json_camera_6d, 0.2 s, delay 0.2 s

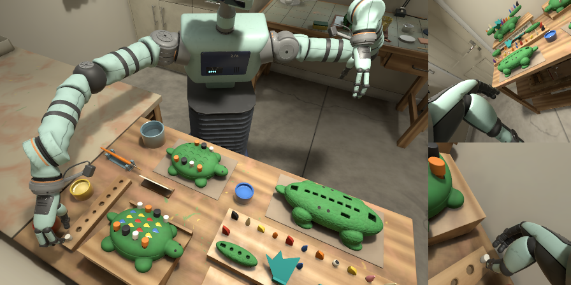R -362 214 569, -3 72 70, -10 69 -72, 21, tips 13 23 105, 20 56 105, 5 56 105. L 418 -178 739, -1 67 75, -7 -74 66, 81, tips 13 10 103, 18 -89 104, 3 -90 105. Base. Camera 632, 2 -67 -74
{"right": {"position": [-0.362, 0.214, 0.569], "rotation": [0.995, 0.089, -0.056, -0.102, 0.690, -0.716], "gripper": 0.021, "thumb": [0.013, 0.023, 0.105], "index": [0.020, 0.056, 0.105], "middle": [0.005, 0.056, 0.105]}, "left": {"position": [0.418, -0.178, 0.739], "rotation": [-0.997, 0.045, -0.060, -0.073, -0.744, 0.664], "gripper": 0.081, "thumb": [0.013, 0.010, 0.103], "index": [0.018, -0.089, 0.104], "middle": [0.003, -0.090, 0.105]}, "base": [0.000, 0.000, 0.000]}

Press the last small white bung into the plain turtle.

{"right": {"position": [-0.360, 0.214, 0.569], "rotation": [0.995, 0.089, -0.056, -0.102, 0.690, -0.716], "gripper": 0.021, "thumb": [0.013, 0.022, 0.104], "index": [0.021, 0.056, 0.105], "middle": [0.005, 0.057, 0.105]}, "left": {"position": [0.418, -0.178, 0.739], "rotation": [-0.997, 0.044, -0.060, -0.073, -0.745, 0.663], "gripper": 0.081, "thumb": [0.013, 0.010, 0.103], "index": [0.018, -0.089, 0.104], "middle": [0.003, -0.090, 0.105]}, "base": [0.000, 0.000, 0.000]}
